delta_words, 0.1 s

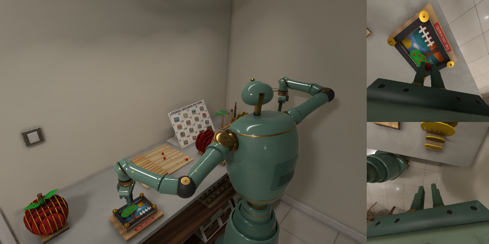R 713 663 1545, 0 100 0, 37 0 93, 18. L -280 820 805, 0 100 1, -4 1 -100, 15. Base. Camera 952, -1 44 90, 100 2 0

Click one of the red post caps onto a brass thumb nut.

R right 0 L left 2 down 3 near 51 tipaway 0 close 15 B500500500
